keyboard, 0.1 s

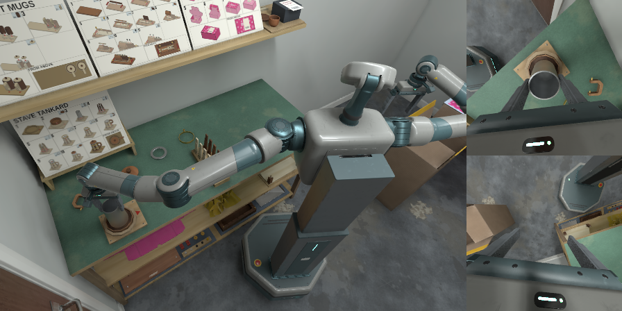R 870 870 1021, 0 100 0, -100 0 -9, 128. L -468 1081 547, 0 100 0, -100 0 -7, 74. Base. Camera 1226, 4 78 62, 100 -6 0

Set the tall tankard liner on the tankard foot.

L> f4 x10
